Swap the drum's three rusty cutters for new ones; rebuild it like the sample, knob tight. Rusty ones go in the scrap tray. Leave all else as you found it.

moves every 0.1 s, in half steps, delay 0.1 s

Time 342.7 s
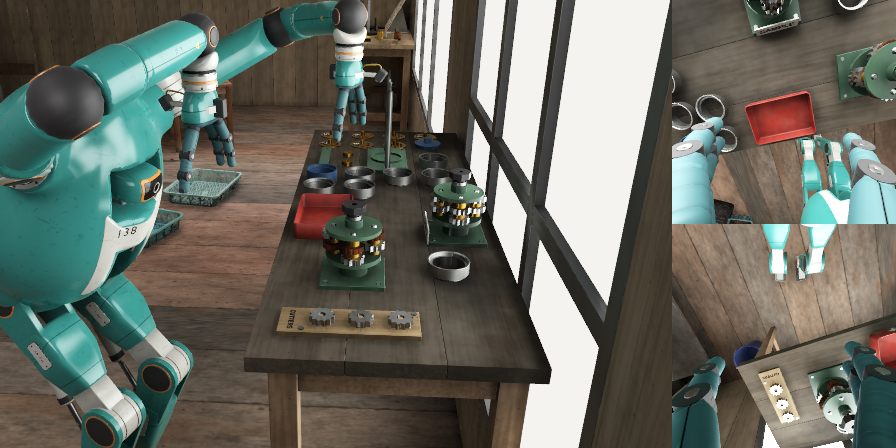C524 R443594525500600500534501594126t500425646i512574647m488574647e414547458 L509593601500600500466500406126t500575645i512426647m488426647e468549662

hold
B501498500
B503494500
B507488500
B510483500
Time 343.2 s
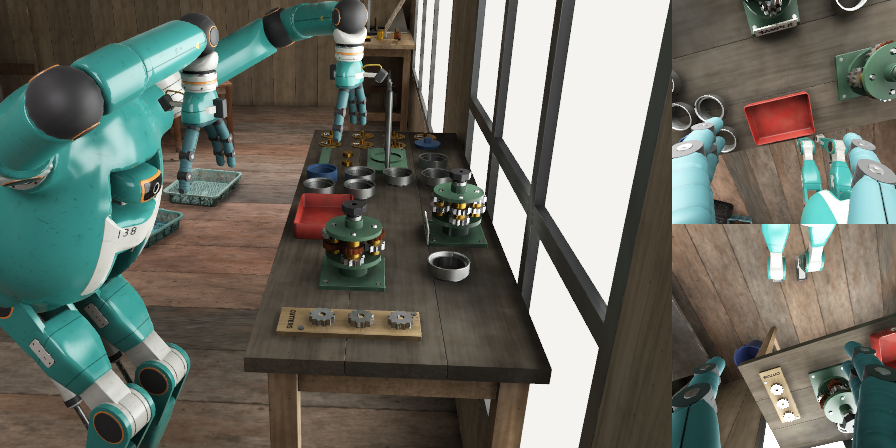C524 R444594524500600499534501594126t500425646i512574647m488574647e414547457 L509593600500600500466500406126t500575645i512426647m488426647e468549661

B513477500
B515473500
B517470500
B519467500
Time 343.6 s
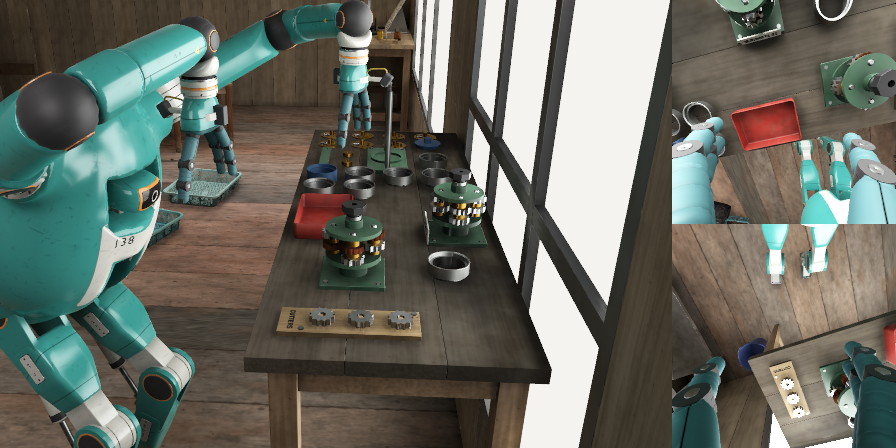C524 R446594512500600499534501594126t500425646i512574647m488574647e416547446 L511593587500600500466500406126t500575645i512426647m488426647e470549651

B519465500
B519465500
B520465500
B519467500
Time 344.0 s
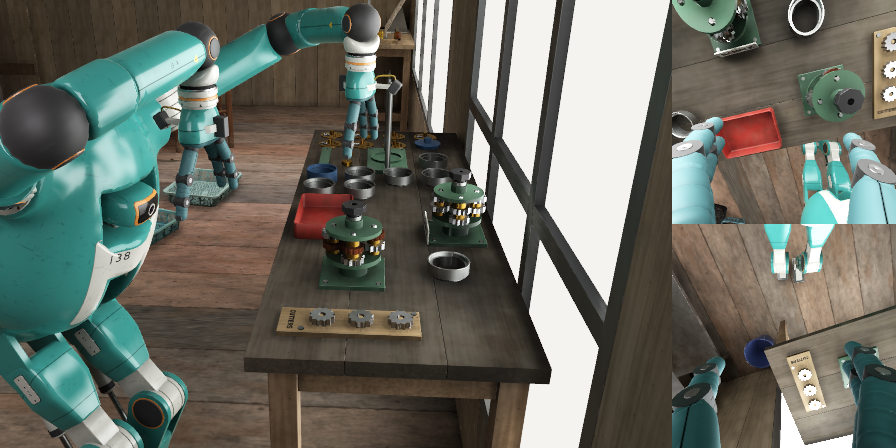C524 R449594494500600500534501594126t500425646i512574647m488574647e419547429 L514593570500600500466500406126t500575645i512426647m488426647e473549633

B517470500
B515473500
B513477500
B510482500
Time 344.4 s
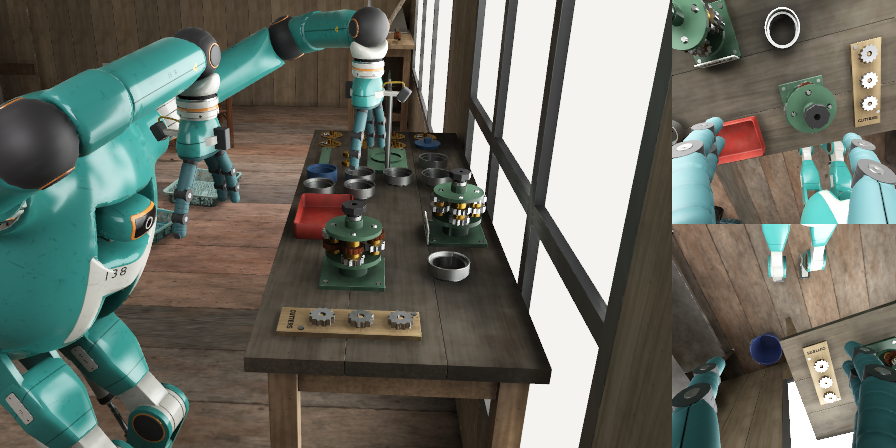C524 R451594479500600500534500594126t500425646i512574647m488574647e422547414 L516593555500600500466500406126t500575645i512426647m488426647e475549618

B507488500
B504493500
hold
hold
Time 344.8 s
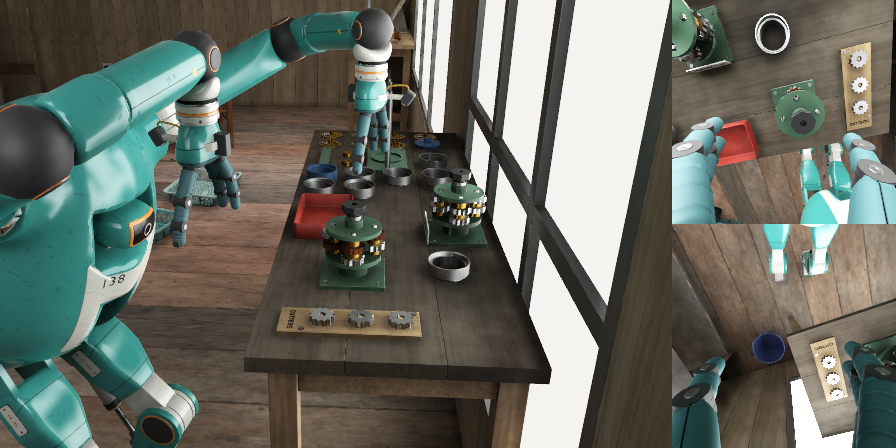C524 R452594474500600500534500594126t500425646i512574647m488574647e423547407 L517593549500600500466500406126t500575645i512426647m488426647e477549611

hold
hold
hold
R498500491 L501506496500522500500t500497500i500503500m500503500
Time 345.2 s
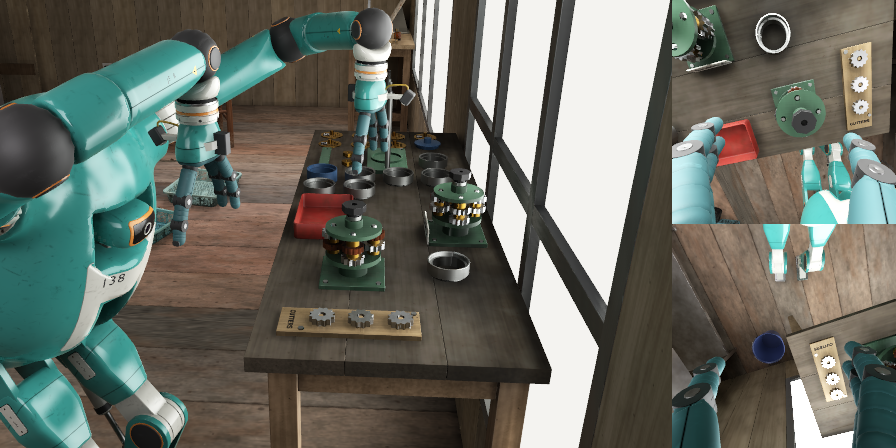C524 R452594474500600500534501594126t500425646i512574647m488574647e423547407 L517593550500600500466500406126t500575645i512426647m488426647e477549611

R495500483 L504510493500548500500t500488500i500512500m500512500
R492500468 L506516489500574500500t500488500i500512500m500512500
R489500453 L507520487500592500500t500490500i500511500m500511500
R486500434 L507522485500602500500t500493500i500511500m500511500e510510490
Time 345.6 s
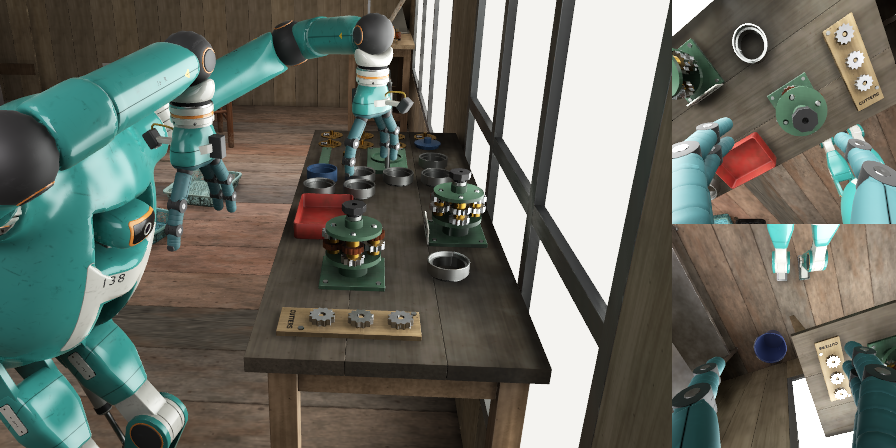C524 R451594469500600500534501594126t500425646i512574647m488574647e420548404 L518596548500600500430500428109t500564646i512438647m488438647e478551610

R483500421 L507524485500604500500t500494500i500504500m500504500e511508488
R480500415 L507524485500604500500t500494500i500504500m500504500e512514490
R480500415 L507526485500604500500t500501500i500502500m500502500e512514490
R480500415 L507526485500604500500t500491501i500512500m500512500e510514492
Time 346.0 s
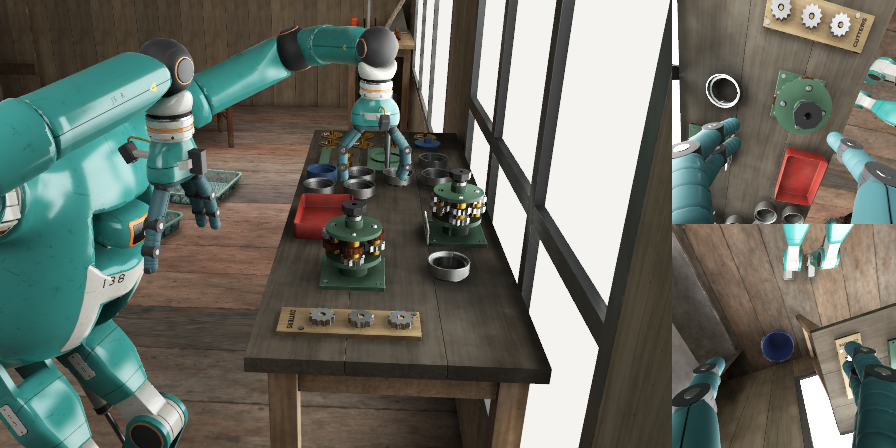C524 R447594452500600500534500594126t500425646i512574647m488574647e406552394 L520601545500600500400500498094t500556646i512445647m488445647e480553608

R480500415 L507524485500600500500t500498500i500502500m500502500e510512490
R480500413 L506522489500584500500t500494500i500504500m500504500
R482500417 L504520493500560500500t500502499i500496500m500496500
R483502429 L501516496500532500500
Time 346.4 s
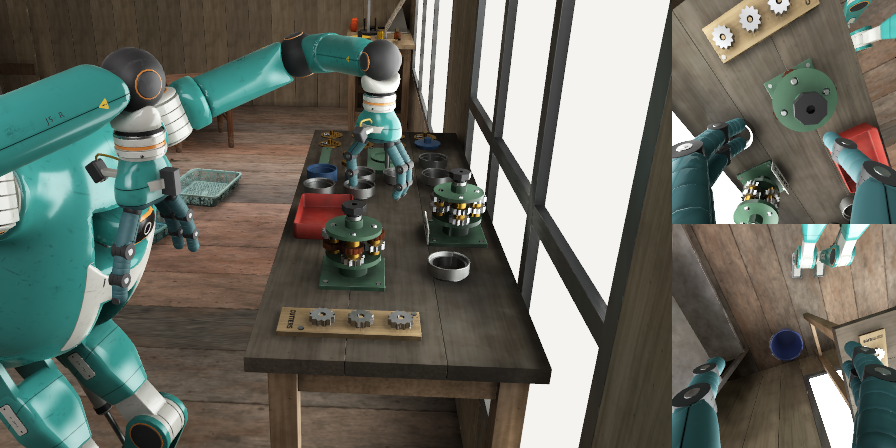C524 R443594433500600500534500594126t500425646i512574647m488574647e389555387 L521606542500600500421500561085t500552646i512450647m488450647e483556606

R488500447 L500508498t500502499
R493498464 L500504500
R496500479 L500502500
R498500489
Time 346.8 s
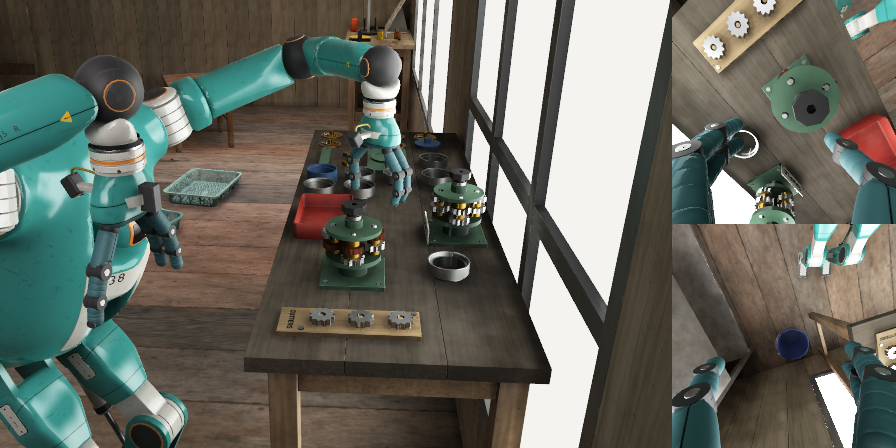C524 R440594422500600500533500594126t500425646i512574647m488574647e379557385 L521608542500600500426500568089t500554645i512447647m488447647e483557606

hold
hold
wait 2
L511514498
R500500500500500498500 L521528496
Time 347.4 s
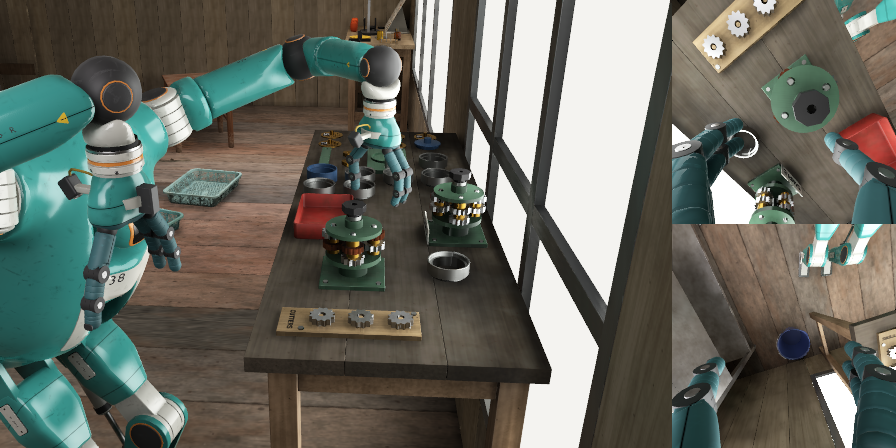C524 R440594421499600500533500594126t500425646i512574647m488574647e379557385 L521608542500600500426500568089t500554645i512447647m488447647e483557606

L524536490
R500500500 L516534483
L480522490
L447506498
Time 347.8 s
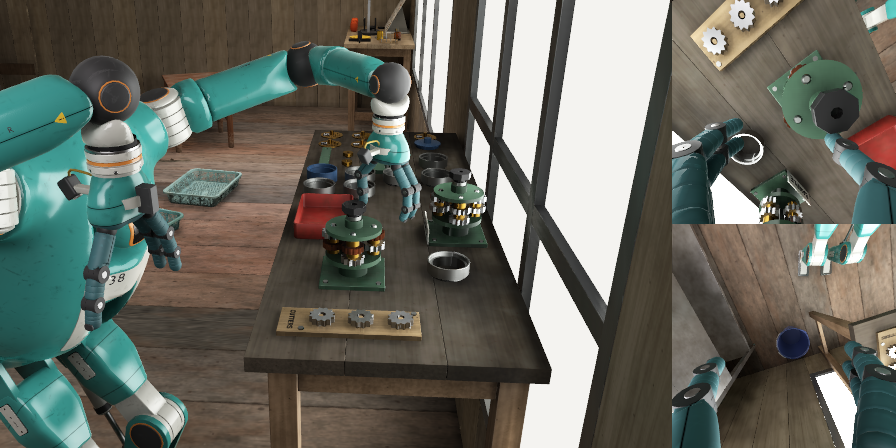C524 R440594421500600500534500594126t500425646i512574647m488574647e378557385 L525616539500600500426499568089t500554645i512447647m488447647e486560603

L437500479
L446498451498500500500
L480498437e514490460
L512498437t500496501
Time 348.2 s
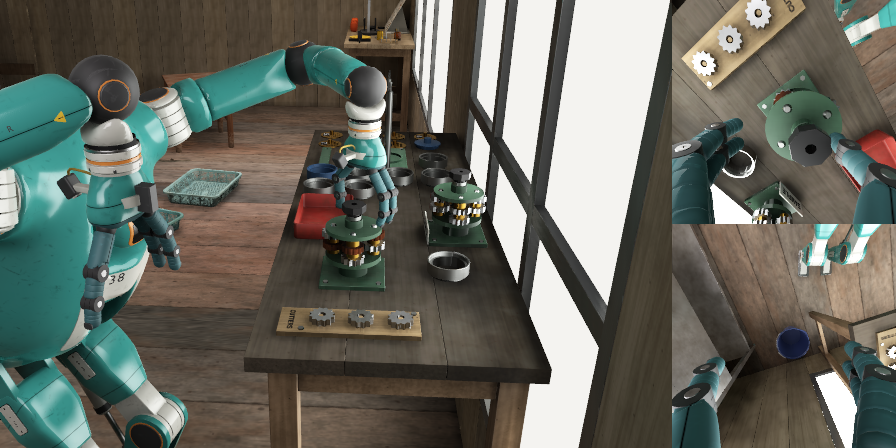C524 R440594422500600500533500594126t500425646i512574647m488574647e378557385 L514616534500600500427500568093t500558645i512447647m488447647e485560604

L543498456t500494501
L563498482t500492501
L561500520t500493501
L548502554t500496501
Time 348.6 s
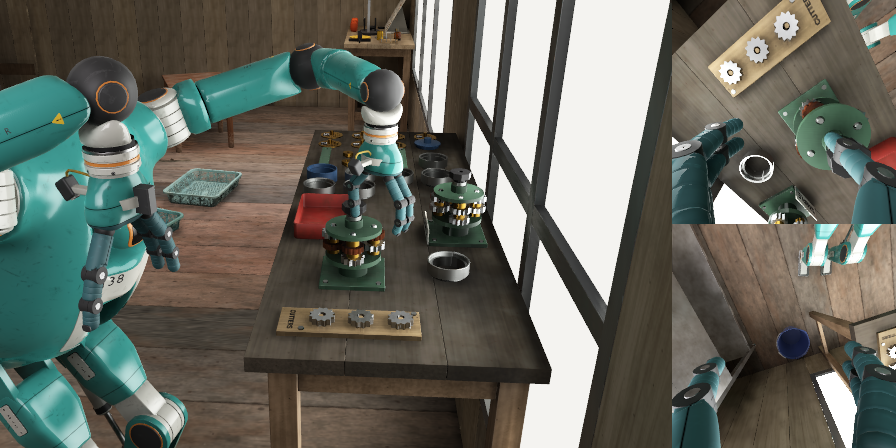C524 R440594421500600500534500594126t500425646i512574647m488574647e378557385 L523615525500600500426500567087t500552646i512447647m488447647e489560593

L516502566t500501500
L483502564t500504500
L453500542t500508500
L432500513t500512499
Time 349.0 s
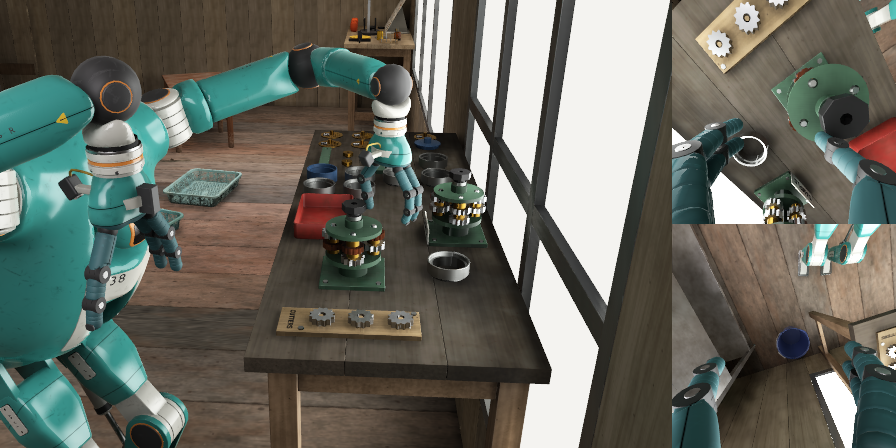C524 R440594422500600500533500594126t500425646i512574647m488574647e378557385 L525616538500600500427500568079t500544646i512447647m488447647e487561601

L432500474t500514499e492488509
L448498441t500508499e507486475
L488496435
L522500441t500498500
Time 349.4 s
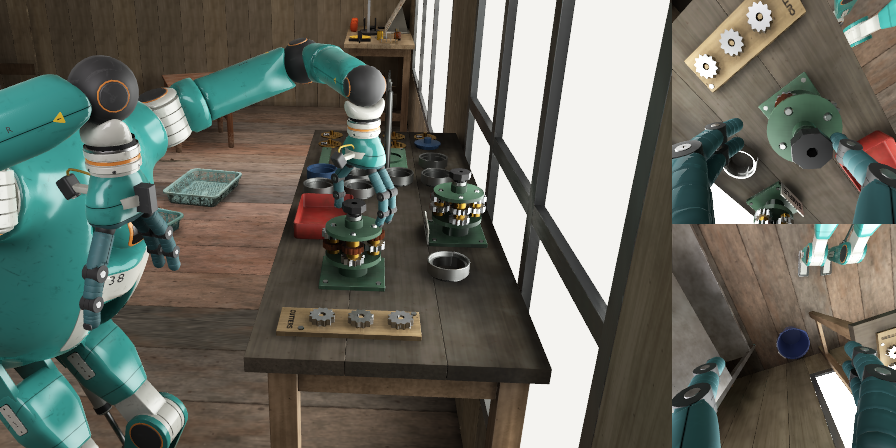C524 R440594421500600500534500594126t500425646i512574647m488574647e378557385 L514615533500600500427500568095t500560645i512447647m488447647e485559603

L548500465t500497500
L562500494t500493501
L561500532t500492501
L543502563t500496500
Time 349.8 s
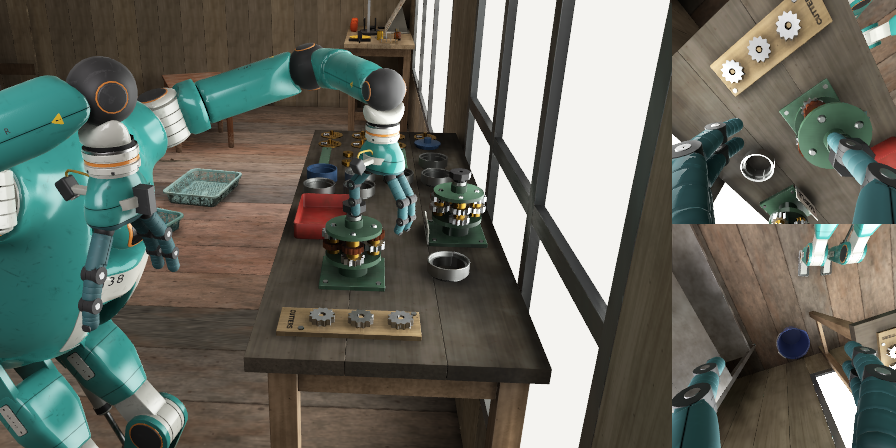C524 R439594421500600500534500594126t500425646i512574647m488574647e378557385 L523615526500600500426500567090t500554645i512447647m488447647e489560593

L507502569
L472500562t500505500
L444500536t500509500
L430500505t500512500e482486531
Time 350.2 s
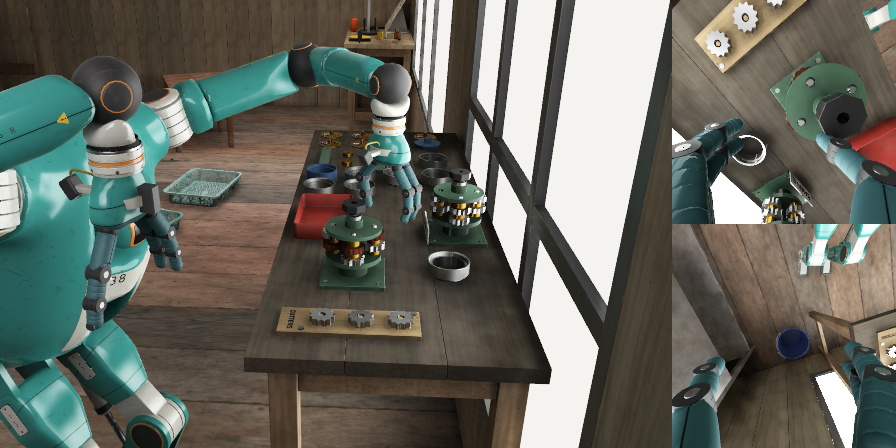C524 R440594422500600500533500594126t500425646i512574647m488574647e378557385 L524615539501600500426500568081t500545646i512447647m488447647e486561602

L434500463t500512499
L461498439
L498500436
L531500447t500497501
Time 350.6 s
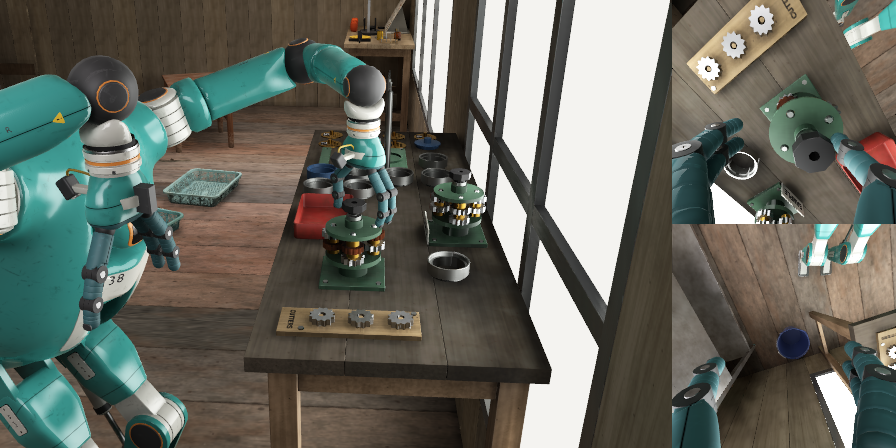C524 R440594421500600500534500594126t500425646i512574647m488574647e378557385 L514615531500600500427500568096t500561644i512447647m488447647e485559602

L552500474t500495501
L562498504t500492501
L559500544t500492501
L537504570t500498500
